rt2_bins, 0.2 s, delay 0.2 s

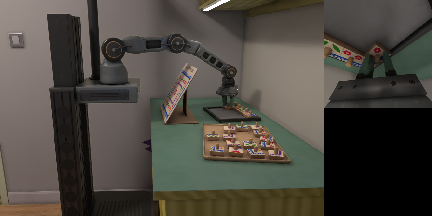R 680 138 43, 7 12 -99, -84 55 0, 27. Base. Camera 247 -1405 406, 4 97 -24, 100 -4 0

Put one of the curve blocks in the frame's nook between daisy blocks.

0 128 121 143 126 129 138 182 128 128 128
